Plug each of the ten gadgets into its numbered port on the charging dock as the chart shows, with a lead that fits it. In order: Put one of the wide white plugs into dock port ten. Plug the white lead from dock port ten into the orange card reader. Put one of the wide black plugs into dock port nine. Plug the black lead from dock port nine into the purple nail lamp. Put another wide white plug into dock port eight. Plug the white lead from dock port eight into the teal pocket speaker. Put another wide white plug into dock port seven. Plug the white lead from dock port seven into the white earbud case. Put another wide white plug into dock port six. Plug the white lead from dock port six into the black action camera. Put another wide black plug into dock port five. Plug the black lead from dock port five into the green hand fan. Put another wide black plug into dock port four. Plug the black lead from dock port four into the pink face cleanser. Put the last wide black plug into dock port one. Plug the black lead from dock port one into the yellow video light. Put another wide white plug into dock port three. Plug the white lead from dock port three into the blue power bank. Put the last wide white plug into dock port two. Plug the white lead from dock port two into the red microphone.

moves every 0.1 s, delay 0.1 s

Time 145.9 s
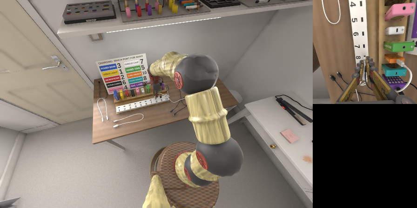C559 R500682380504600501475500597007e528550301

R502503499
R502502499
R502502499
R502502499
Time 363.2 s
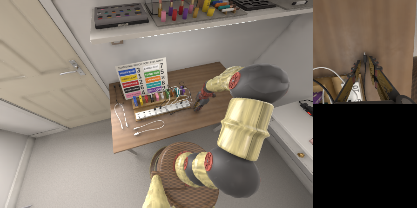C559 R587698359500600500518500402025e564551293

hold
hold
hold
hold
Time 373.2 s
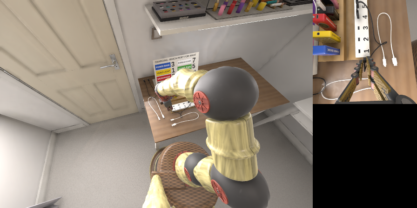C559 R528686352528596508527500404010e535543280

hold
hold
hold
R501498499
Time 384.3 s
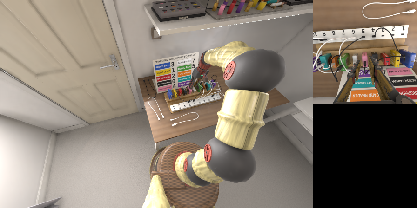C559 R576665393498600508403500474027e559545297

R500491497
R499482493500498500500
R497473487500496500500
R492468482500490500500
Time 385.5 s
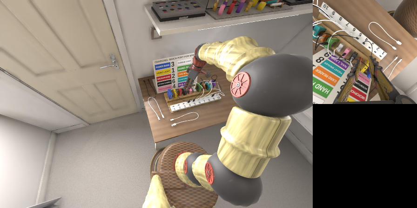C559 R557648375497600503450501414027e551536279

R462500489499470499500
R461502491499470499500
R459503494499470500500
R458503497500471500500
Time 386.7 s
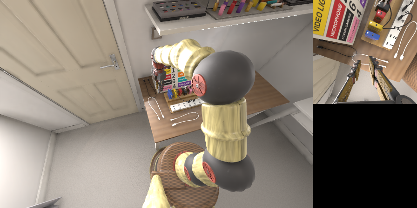C559 R503655378501600500568499426027e535540287

R462511526500474502500
R465511530501475501500
R468512534501475501500
R471513536501475501500
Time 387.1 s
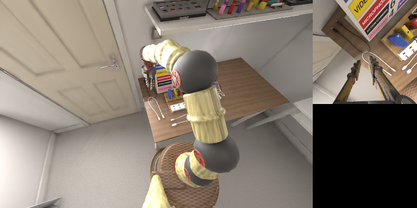C559 R486660390501600500590499457027e526547300

R474514539501475501500
R478514540501476501500
R482516542500476501500
R486516541501477501500
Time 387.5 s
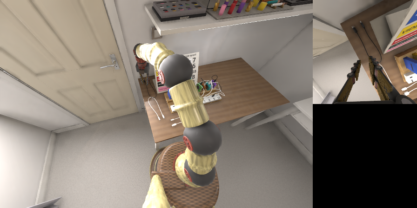C559 R475667406501600499600499492027e517560314

R491517539501480501500
R495515532501485501500
R498513525501490501500
R500509516501495501500
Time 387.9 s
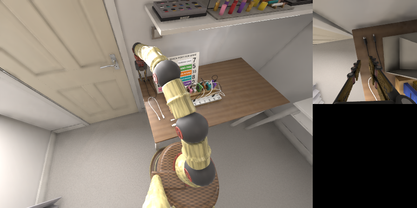C560 R471675421501600499598499519027e512575327

R502505509
R502502503
R502500501
hold
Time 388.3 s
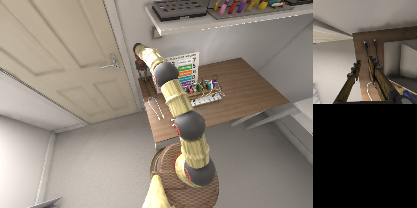C560 R471677425500600499598500522027e511580331

hold
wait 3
R502497498
hold
R502498499
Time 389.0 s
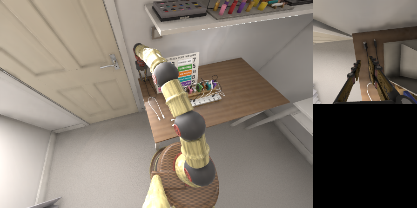C560 R471677425500600500598500522027e512580331

hold
hold
R501493499
R501487498
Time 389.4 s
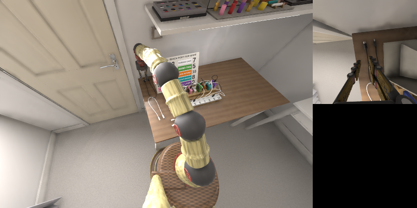C560 R471678425500600500598500522027e512580331

R501476499501502500500
R501468499500505500500
R501462499500512500500
R501464499500519500500
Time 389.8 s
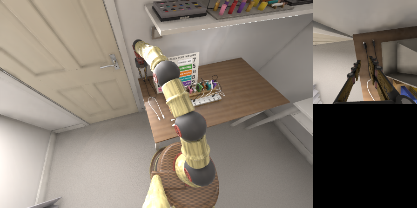C559 R471669425500600500598500518027e512577330

R501471499500527500500
R501478499500533500500
R502487499500536500500
R502492500500536500500
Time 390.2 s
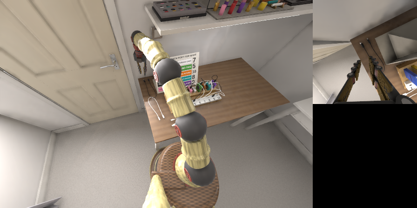C559 R471657425500600500598500481027e513573328

R502496499500536500500
R502498499501537500500
R502501499501537500500
R502502499500536500500
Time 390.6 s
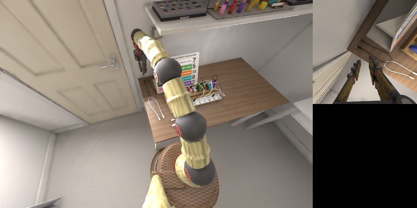C560 R472656425500600500575500433027e513573328

R502504499500536500500
R501506499500536500500
R501507499500536500500
R502507499501536500500
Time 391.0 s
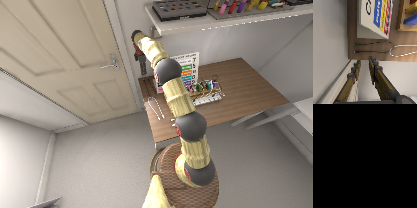C559 R472658425500600500530500405027e513574329

R502508499501537500500
R502508499500537500500
R502509499500536500500
R502509500501536500500
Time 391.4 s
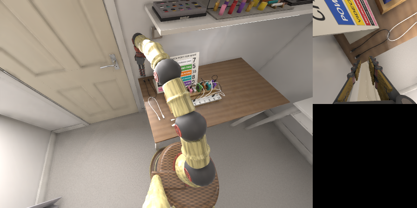C559 R472662426500600500477500403027e513575330

R502509499501536500500
R502508499500536500500
R502509499500536500500
R502509500501536500500
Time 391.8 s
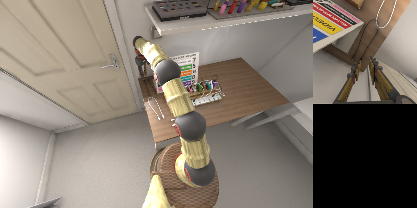C559 R473667426500600500431500428027e513577330

R502508499501536500500
R502507499501536501500
R502508499500537501500
R502508499500537500500
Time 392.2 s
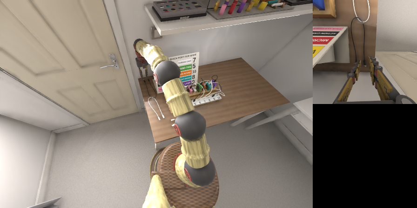C559 R473671426500600500404500473027e513578331

R501507499500536500500
R501506499501536500500
R502506499501536500500
R502506499500536500500
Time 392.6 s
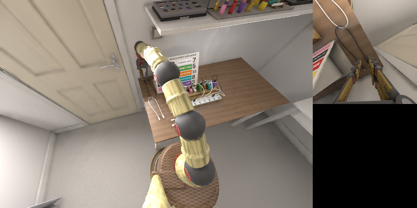C560 R473675427500600500404500527027e513579331

R502505500500536500500
R502505500501536500500
R502504499501536500500
R502503499500536500500
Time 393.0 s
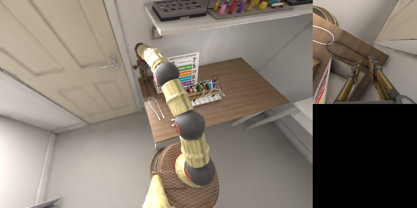C560 R474678427500600500431500572027e513581332

R502502499500537500500
R501502499501537500500
R501501499501536500500
R502500499501536500500
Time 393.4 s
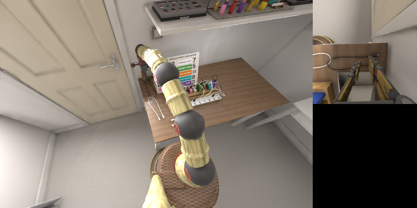C560 R474681427500600500478500597027e512582333

R502500500501536500500
R502499499500536501500
R501499499500536501500
R502498499500536500500
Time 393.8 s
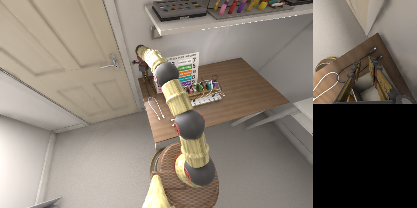C560 R474681427500600500530500595027e513582333

R501499499501533500500
R501499499501527500500
R501500499500518500500
R501500500500510500500
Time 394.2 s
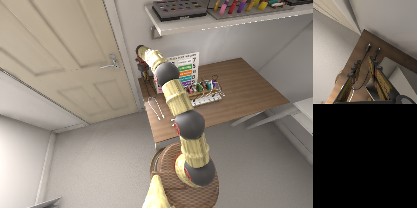C560 R474682427500600500571500571027e513582333

hold
hold
R501498498500500500500
hold
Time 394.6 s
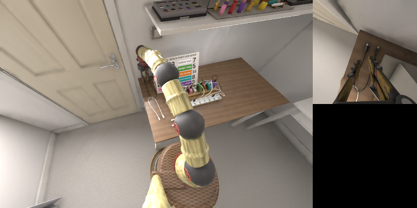C560 R474682428500600500577500564027e513583333

hold
R501502498500501500500
R502507498500502500500
R502516497500502500500
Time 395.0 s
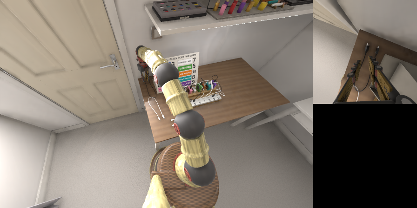C559 R474683427500600500577500563027e513583334

R501522497501502500500
R501524497500502500500
R501520498
R501515499
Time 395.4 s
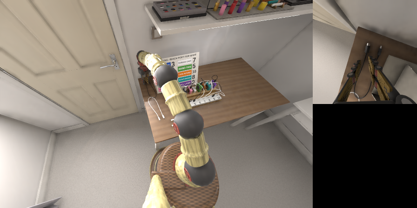C559 R475693427500600499579500561027e512586335

R501510499
R501505499
R501502498
hold
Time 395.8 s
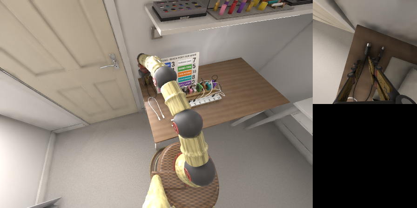C560 R475698427500600500579500561027e512589336

Re500511502
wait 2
R501500499500500500490
R501500498500500500490
R502499495500500500490
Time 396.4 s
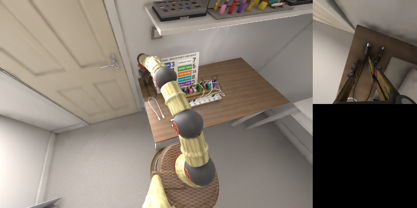C559 R474698427500600500579500561026e512589336

R504498491
R506497486
R507496484500500500480
R506495486
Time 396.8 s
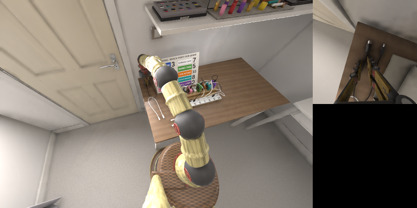C560 R476698424500600500579500561016e513586334

R504496490500500500514
R503498493
hold
hold
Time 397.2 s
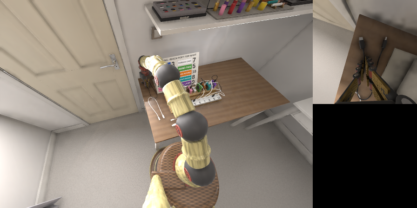C559 R477697420500600500579500561004e513582331

hold
hold
hold
hold
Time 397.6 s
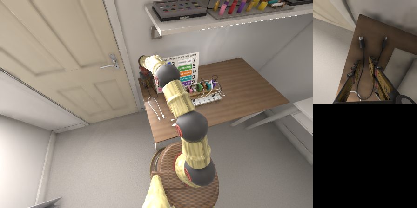C559 R477697420500600500579500561027e513582331

hold
R500494500
R500490502
R499485504
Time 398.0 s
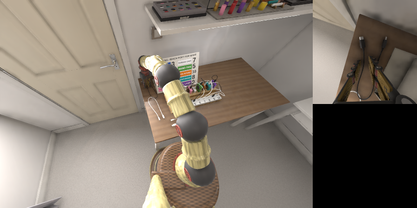C559 R477697420500600500579500561027e513582331

R499483504
R499484503
R500488502
R501493501
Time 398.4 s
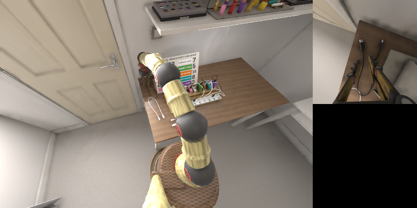C559 R476691422500600500579500561027e513581331

hold
R501498498
hold
hold
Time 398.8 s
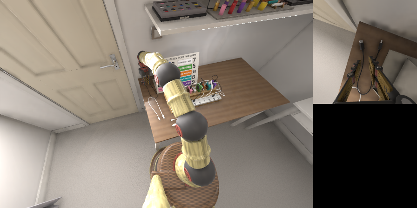C560 R476690422500600500579500561027e513581331

R501498499
R499498501
R496499504500498500500
R491501508500496500500
R486504512500494500500
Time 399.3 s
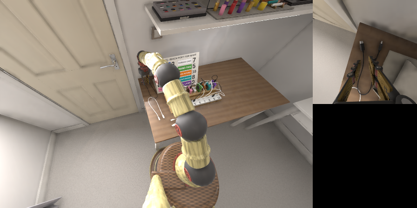C559 R475689423500600500579500562027e513582332

R485507514501494500500
R488511511501495500500
R494512506
R499511501500499501500
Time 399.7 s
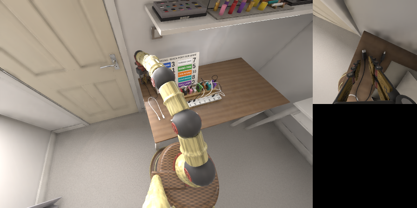C560 R470693428501600500573500568027e509591336

R501508499
R501504499
R501501499
hold
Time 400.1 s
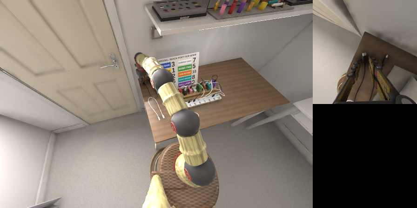C560 R469698429500600500573500569027e509594337

hold
R501500498
hold
R501501498
R501502498
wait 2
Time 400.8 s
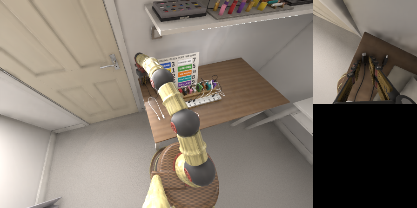C559 R469698430500600500573500569027e509594337

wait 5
R501502499
hold
R501501498501500498497
R500498497506500494500
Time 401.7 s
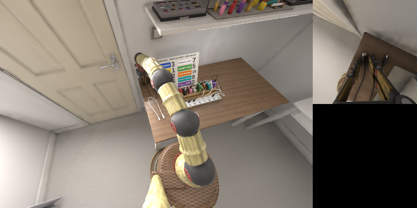C559 R469698430500600500573500569027e508594338

R500496496510500490500
R499495496511500488500
R500495497510500488500
R499495498509499491500
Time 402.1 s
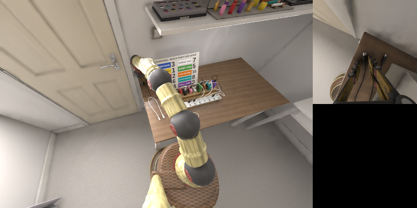C559 R468697429512599511572484567024e505590333

R500495498507499494500
hold
Re501549492
Re499535499
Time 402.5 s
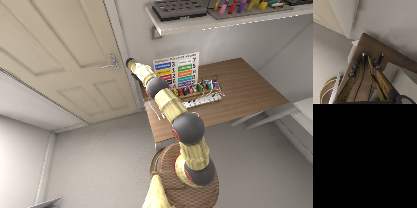C559 R468696429521596520569471566024e503598326

R501500499500500499476
hold
R501498498
hold
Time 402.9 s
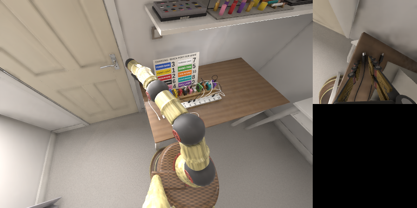C559 R468696428522595520569470566024e503601325

hold
hold
hold
hold
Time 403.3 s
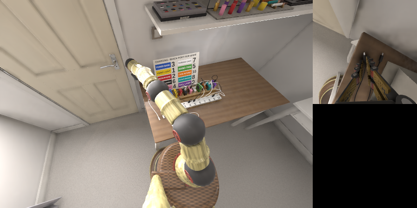C559 R468696428522595521569470566009e503600325

hold
hold
hold
hold
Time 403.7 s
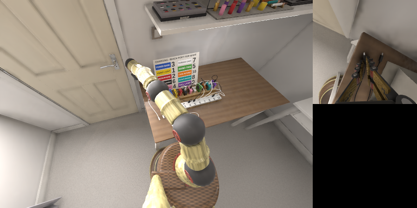C559 R468696429522595521569470566008e503601325

R501500499495500505500
R502501500490500510500
R503502501489500512500
R503503500490500512500
